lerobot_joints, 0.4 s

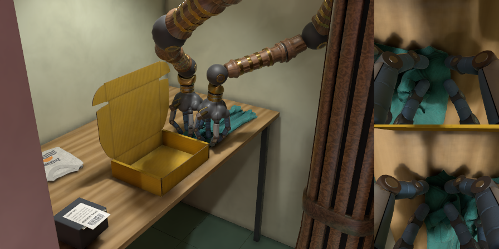R joints 50 44 -114 94 37 -73 96, 547 -111 30, 8 2 -100, 82 -57 6, 44, tips 0 -31 179, 32 0 179, 0 32 179, -32 0 179. L joints -3 59 -105 48 75 -60 -65, 668 -102 31, -2 0 -100, 57 82 -1, 44, tips 0 32 179, 32 0 179, 0 -32 179, -32 0 179. Torso joints 595. Base. Camera -461 1039 829, 64 -64 -43, -71 -70 -1
{"right_j1.pos": 49.7, "right_j2.pos": 44.3, "right_j3.pos": -114.1, "right_j4.pos": 94.1, "right_j5.pos": 36.9, "right_j6.pos": -73.3, "right_j7.pos": 96.5, "right_grip.pos": 22, "right_thumb_x.pos": 0.0, "right_thumb_y.pos": -31.5, "right_thumb_z.pos": 178.7, "right_index_x.pos": 31.6, "right_index_y.pos": 0.1, "right_index_z.pos": 178.7, "right_middle_x.pos": 0.3, "right_middle_y.pos": 32.0, "right_middle_z.pos": 178.8, "right_ring_x.pos": -32.3, "right_ring_y.pos": -0.2, "right_ring_z.pos": 179.3, "left_j1.pos": -2.8, "left_j2.pos": 59.4, "left_j3.pos": -105.3, "left_j4.pos": 48.5, "left_j5.pos": 75.4, "left_j6.pos": -59.5, "left_j7.pos": -65.4, "left_grip.pos": 23, "left_thumb_x.pos": 0.0, "left_thumb_y.pos": 32.3, "left_thumb_z.pos": 179.3, "left_index_x.pos": 31.6, "left_index_y.pos": 0.3, "left_index_z.pos": 178.8, "left_middle_x.pos": 0.1, "left_middle_y.pos": -31.8, "left_middle_z.pos": 178.7, "left_ring_x.pos": -31.8, "left_ring_y.pos": 0.2, "left_ring_z.pos": 179.0, "t1.pos": 595.5, "forward.pos": 0.0, "left.pos": 0.0, "turn_left.pos": 0.0}

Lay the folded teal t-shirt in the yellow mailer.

{"right_j1.pos": 49.7, "right_j2.pos": 44.3, "right_j3.pos": -114.1, "right_j4.pos": 94.1, "right_j5.pos": 36.9, "right_j6.pos": -73.4, "right_j7.pos": 96.5, "right_grip.pos": 23, "right_thumb_x.pos": 0.0, "right_thumb_y.pos": -31.5, "right_thumb_z.pos": 179.1, "right_index_x.pos": 31.7, "right_index_y.pos": 0.2, "right_index_z.pos": 178.7, "right_middle_x.pos": 0.2, "right_middle_y.pos": 32.1, "right_middle_z.pos": 178.7, "right_ring_x.pos": -32.2, "right_ring_y.pos": -0.2, "right_ring_z.pos": 179.4, "left_j1.pos": -3.0, "left_j2.pos": 59.1, "left_j3.pos": -105.3, "left_j4.pos": 48.0, "left_j5.pos": 75.4, "left_j6.pos": -59.3, "left_j7.pos": -65.6, "left_grip.pos": 23, "left_thumb_x.pos": 0.0, "left_thumb_y.pos": 32.8, "left_thumb_z.pos": 179.0, "left_index_x.pos": 32.6, "left_index_y.pos": 0.3, "left_index_z.pos": 178.8, "left_middle_x.pos": 0.1, "left_middle_y.pos": -32.6, "left_middle_z.pos": 178.7, "left_ring_x.pos": -32.0, "left_ring_y.pos": 0.3, "left_ring_z.pos": 178.9, "t1.pos": 595.3, "forward.pos": -0.2, "left.pos": 0.1, "turn_left.pos": 0.0}
